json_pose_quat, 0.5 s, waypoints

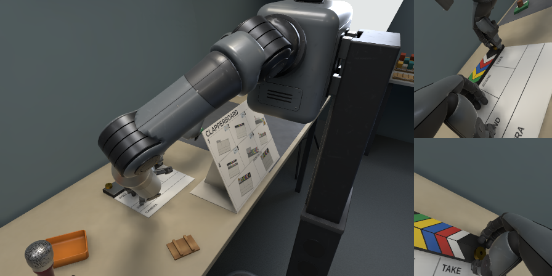R 535 -27 39, -1 0 -100, 93 -38 -1, 32, tips 17 23 123, 26 71 124, 6 72 124, -13 40 61. L 459 170 20, 0 0 -100, -85 53 0, 37, tips 17 -19 123, 26 -73 125, 6 -73 124, -13 -40 66. Base. Camera -115 779 711, 41 -77 -49, -87 -49 4
{"right": {"position": [0.535, -0.027, 0.039], "rotation": [0.003, -0.829, -0.559, 0.003], "gripper": 0.032, "thumb": [0.017, 0.023, 0.123], "index": [0.026, 0.071, 0.124], "middle": [0.006, 0.072, 0.124], "ring": [-0.013, 0.040, 0.061]}, "left": {"position": [0.459, 0.170, 0.020], "rotation": [0.001, 0.484, -0.875, 0.001], "gripper": 0.037, "thumb": [0.017, -0.019, 0.123], "index": [0.026, -0.073, 0.125], "middle": [0.006, -0.073, 0.124], "ring": [-0.013, -0.040, 0.066]}, "base": [0.000, 0.000, 0.000]}

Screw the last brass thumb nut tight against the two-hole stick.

{"right": {"position": [0.535, -0.025, 0.038], "rotation": [0.007, -0.396, -0.918, 0.000], "gripper": 0.033, "thumb": [0.017, 0.022, 0.123], "ring": [-0.013, 0.040, 0.066]}, "left": {"position": [0.456, 0.172, 0.012], "rotation": [0.002, 0.485, -0.874, -0.005], "gripper": 0.042, "thumb": [0.017, -0.016, 0.124], "index": [0.026, -0.075, 0.126]}}
